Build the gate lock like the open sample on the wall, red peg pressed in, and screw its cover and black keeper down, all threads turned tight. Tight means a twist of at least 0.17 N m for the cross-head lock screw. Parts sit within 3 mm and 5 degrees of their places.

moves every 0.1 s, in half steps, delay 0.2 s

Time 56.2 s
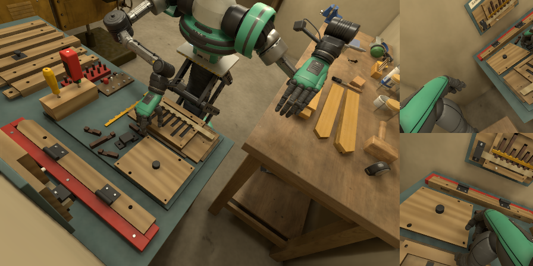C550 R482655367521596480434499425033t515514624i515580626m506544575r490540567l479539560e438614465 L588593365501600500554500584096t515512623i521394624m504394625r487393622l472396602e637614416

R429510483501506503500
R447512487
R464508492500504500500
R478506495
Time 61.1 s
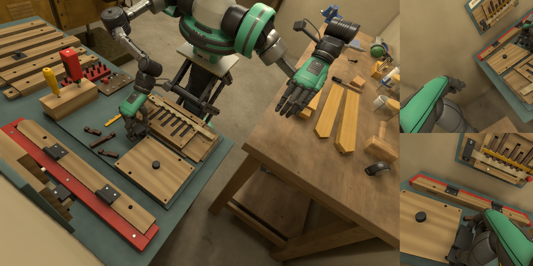C550 R479651366519596482433499426023t515520624i515572625m506545563r490543556l478542551e439612463 L588592365501600500554500584096t515512623i521394624m504394625r487393622l472396602e637613416

R594494519500494500500e537506472
R594496519500492500500e540504471
R594498519500492500500e545504471
R594498519500494500500e548506472
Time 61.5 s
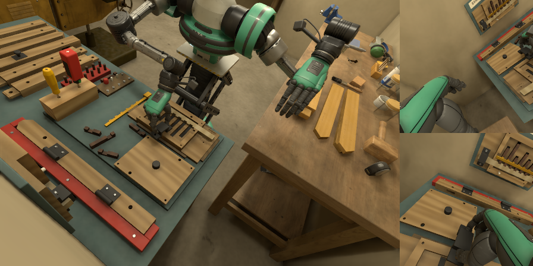C550 R500650370520596482436499423023t515520624i515572625m506545563r490543556l478542551e447613457 L588592365501600500554500584096t515512623i521394624m504394625r487393622l472396602e637613416

R594498519501494498500e553504472
R594502519501492498500e552490469
R594504519500494500500e552478468
R590502518501496503500e560484471
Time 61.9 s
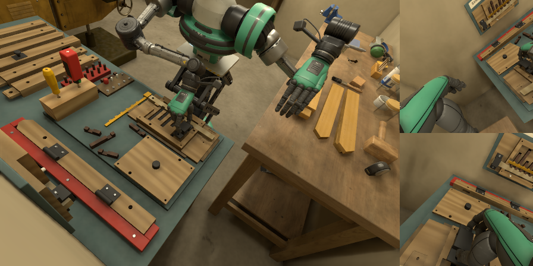C550 R521651374521596484440499420023t515521624i515572625m506545563r490543556l478542551e458613451 L588592365501600500554500584096t515512623i521394624m504394625r487393622l472396602e637613416

R582504517501496503500e561496478
R564512513502496501500
R539518510502498501500t503518496r500500499e536518497
R517518505
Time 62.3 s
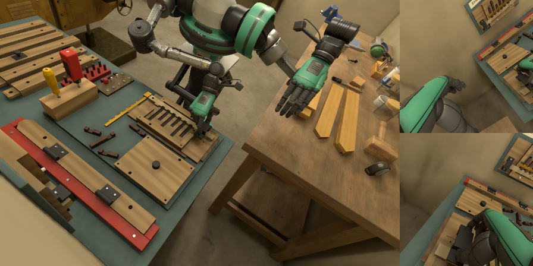C550 R540652377520597485443499418023t515520624i515572625m506545563r490543556l478542551e470612446 L588593365501600500554500584096t515512623i521394624m504394625r487393622l472396602e637613416

R504514502
R500506500
hold
hold
